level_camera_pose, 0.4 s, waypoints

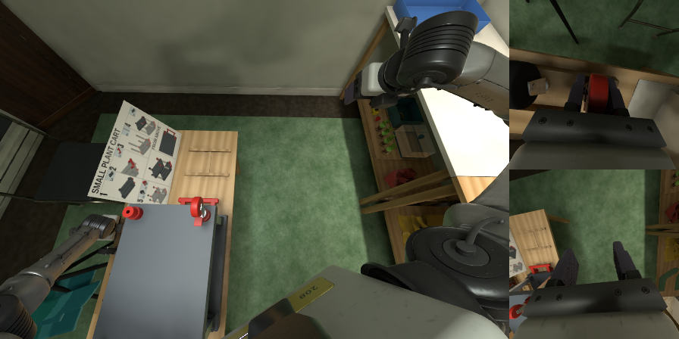R 266 339 327, 1 91 42, 100 0 -2, 58. L -606 811 39, -34 94 0, 2 0 100, 30. Base. Head -29 69. Camera 867, 0 93 36, 100 0 0
R566585332501591542600500498058 L348703260466594500502500600030 B500500500 E500500

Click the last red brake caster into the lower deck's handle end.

R567585332 L349703260466594500502500600000
